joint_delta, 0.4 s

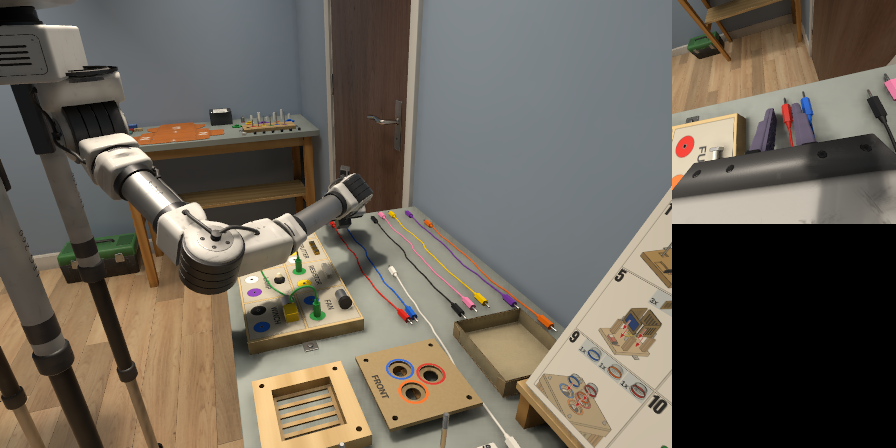R joints 62 64 -93 101 -72 62 -62, 721 107 824, -1 78 -62, 100 1 0, 23. Torso joints 645. Base. Camera 455 -869 1285, 25 87 -43, 96 -28 -3

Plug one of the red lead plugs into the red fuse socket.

R498492492495494494495500
